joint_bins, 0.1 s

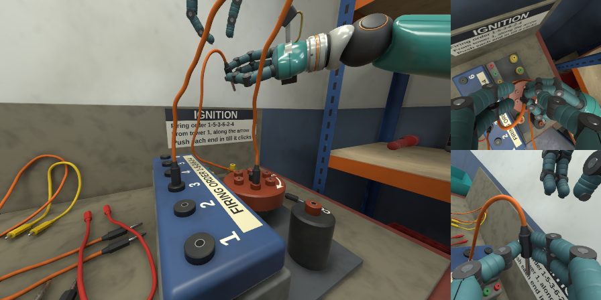R joints 65 59 -35 102 112 -30 20, 572 -53 1161, 42 90 -12, 74 -26 62, 10, tips 0 -13 145, 12 13 146, -12 14 146. L joints 126 35 -71 56 -76 88 -44, 584 -22 1247, 31 -27 -91, -15 -96 24, 27, tips 0 22 146, 12 -22 146, -12 -21 147. Torso joints 470. Base. Head -4 13. Camera 201 -7 1071, 97 -7 -23, -7 -100 0

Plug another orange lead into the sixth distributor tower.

125 125 130 130 127 135 126 0 128 128 128 128 128 128 128 128 128 128 128 128 128 128 128 128 55 128 128 128 128 128 128 128 128 128 128 128 128 128 128 128
